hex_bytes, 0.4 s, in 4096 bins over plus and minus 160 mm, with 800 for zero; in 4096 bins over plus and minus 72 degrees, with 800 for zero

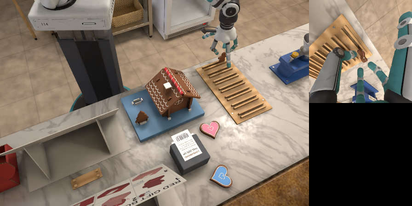R 322 815 851, 10 99 3, 90 -11 42, 42, tips 0 -29 146, 113 -37 129, 17 24 147, -17 23 146, -105 -34 136. Base. Camera 927, -1 83 55, 100 2 0

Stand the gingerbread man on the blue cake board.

8047FE89A800800800BC3800800800800800800800800800800800800800800800800800800
